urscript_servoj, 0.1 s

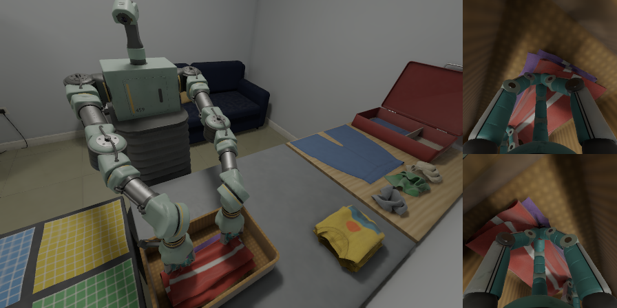R joints 81 0 -101 25 -111 92 58, 666 -98 833, 0 0 -100, -50 87 0, 0, tips 0 -6 145, 4 3 146, -11 5 146. L joints 79 -3 -89 21 -125 96 56, 665 83 830, 0 0 -100, 50 87 0, 0, tips 0 8 146, 5 -1 147, -9 -3 147. Torso joints 366. Base. Camera 955 -147 1492, -64 46 -61, 53 84 8
servoj([1.4221, 0.0008, -1.7666, 0.4427, -1.9425, 1.6075, 1.0181]) # right
rq_move(255) # right
set_thumb([0.000, -0.006, 0.145]) # right
set_index([0.004, 0.003, 0.146]) # right
set_middle([-0.011, 0.005, 0.146]) # right
servoj([1.3764, -0.0471, -1.5492, 0.3736, -2.1766, 1.6678, 0.9709]) # left
rq_move(255) # left
set_thumb([0.000, 0.008, 0.146]) # left
set_index([0.005, -0.001, 0.147]) # left
set_middle([-0.009, -0.003, 0.147]) # left
set_torso([0.366])
set_base([0.000, 0.000, 0.0000])

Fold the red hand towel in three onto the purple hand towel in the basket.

servoj([1.4264, 0.0319, -1.7668, 0.5015, -1.9471, 1.6022, 1.0483]) # right
rq_move(214) # right
set_thumb([0.000, -0.025, 0.147]) # right
set_index([0.022, 0.013, 0.146]) # right
set_middle([-0.022, 0.013, 0.146]) # right
servoj([1.3755, -0.0194, -1.5517, 0.4317, -2.1818, 1.6710, 1.0013]) # left
rq_move(216) # left
set_thumb([0.000, 0.025, 0.147]) # left
set_index([0.022, -0.012, 0.147]) # left
set_middle([-0.021, -0.013, 0.147]) # left
set_base([0.000, 0.000, -0.0002])
